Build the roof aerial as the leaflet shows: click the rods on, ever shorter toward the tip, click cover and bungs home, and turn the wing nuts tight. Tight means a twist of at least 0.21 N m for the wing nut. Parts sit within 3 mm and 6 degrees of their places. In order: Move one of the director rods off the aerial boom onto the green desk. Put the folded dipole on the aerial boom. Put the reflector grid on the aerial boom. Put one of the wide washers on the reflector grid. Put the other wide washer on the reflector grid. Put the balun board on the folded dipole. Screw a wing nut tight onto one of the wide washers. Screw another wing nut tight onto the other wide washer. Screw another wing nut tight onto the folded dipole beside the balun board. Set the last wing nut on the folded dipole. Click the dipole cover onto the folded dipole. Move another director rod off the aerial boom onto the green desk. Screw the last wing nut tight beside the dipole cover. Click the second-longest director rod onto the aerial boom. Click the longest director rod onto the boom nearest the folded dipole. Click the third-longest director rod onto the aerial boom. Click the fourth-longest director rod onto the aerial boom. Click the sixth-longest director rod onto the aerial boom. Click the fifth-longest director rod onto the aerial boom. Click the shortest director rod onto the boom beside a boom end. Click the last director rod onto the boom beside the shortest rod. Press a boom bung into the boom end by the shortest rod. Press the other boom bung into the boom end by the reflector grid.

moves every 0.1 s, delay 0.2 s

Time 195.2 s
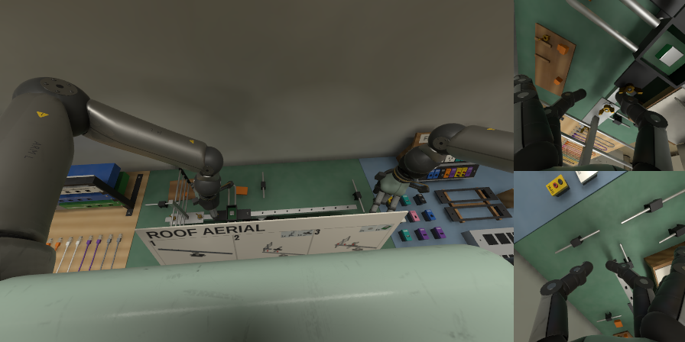C559 R612666323500600500469500405018t500481645i523602629m500517647r477601631e639553268 L454677317479597508548518414044t500534646i523402633m500472646r477398629e413558314

L519501495e518505504
L515502487e513505503
L509502483
L501502481t500503501
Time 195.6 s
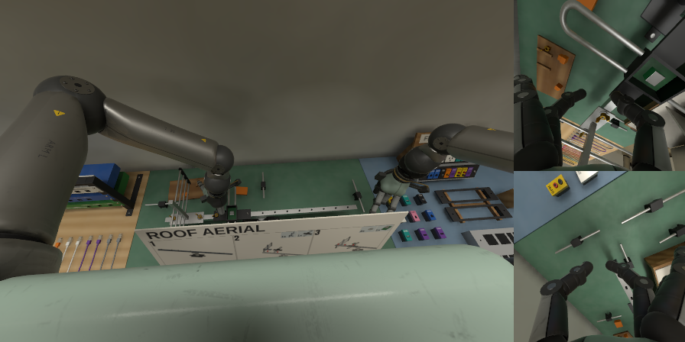C559 R612666323500600500469500405018t500481645i523602629m500517647r477601631e639553268 L460677318479597509548518414036t500526644i523402633m500472646r477398629e419558316

L493502481t500504501
L487500485t500505501
L482499491t500505501
L481499500t500504501
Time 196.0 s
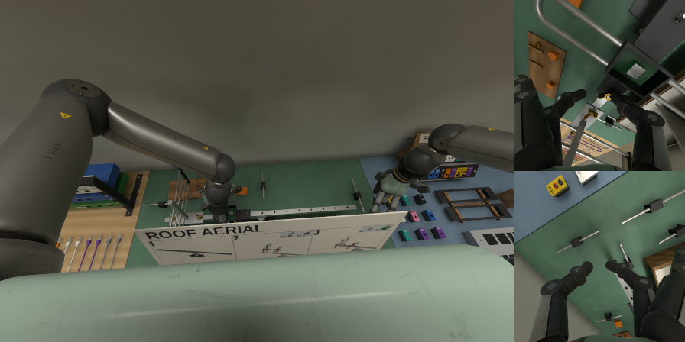C559 R611666323500600500469500405018t500481645i523602629m500517647r477601631e639553268 L460678311480597509548518414037t500527644i523402633m500472646r477398629e420560316

L482498507
L488497512
L494497517t500498500
L502498517t500497499
